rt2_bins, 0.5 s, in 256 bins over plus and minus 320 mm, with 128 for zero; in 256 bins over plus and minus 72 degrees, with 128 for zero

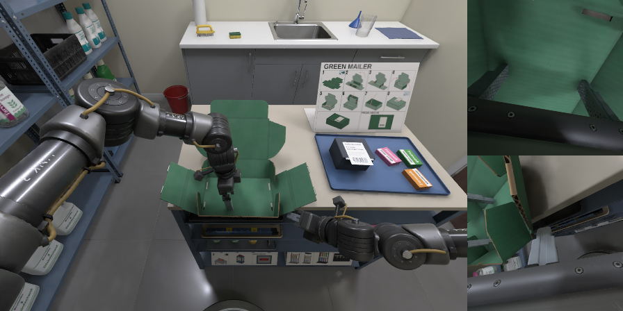R 418 -188 905, 59 45 -67, -3 -82 -58, 0. L 514 10 896, 0 -12 -99, 100 -3 0, 109. Base. Head 0 48. Camera 126 -1 1522, 67 0 -74, 0 -100 0

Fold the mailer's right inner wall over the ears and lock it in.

0 129 121 131 133 132 133 254 128 128 141 128 128 128 1 128 128 128 128 128
